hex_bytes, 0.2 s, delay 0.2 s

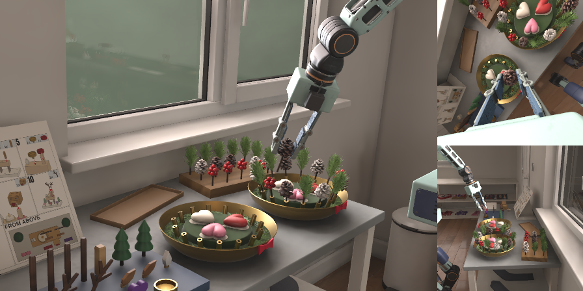R 174 354 1244, -27 93 26, 96 25 9, 33. Base. Camera 596, 2 28 96, 100 -6 0

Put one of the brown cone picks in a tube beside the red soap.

68980298D85A8147F9C6F800800800
